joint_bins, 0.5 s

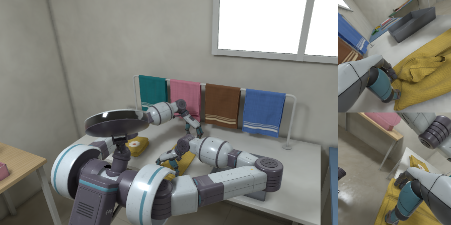R joints 121 50 -92 128 92 -51 -13, 536 -15 826, 1 0 -100, 2 100 0, 92, tips 21 2 153, 30 114 154, 6 115 154. L joints 118 11 -76 37 110 -77 -69, 961 -6 821, 0 -1 -100, 2 100 -1, 34, tips 21 -31 154, 30 -86 154, 6 -84 155. Torso joints 290. Base. Camera -527 -597 1816, 79 42 -44, 44 -90 -4

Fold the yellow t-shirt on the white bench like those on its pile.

128 128 128 128 128 128 128 198 128 128 128 128 128 128 128 128 128 128 128 128 128 128 128 128 37 128 123 128 128 133 128 128 134 128 128 128 128 128
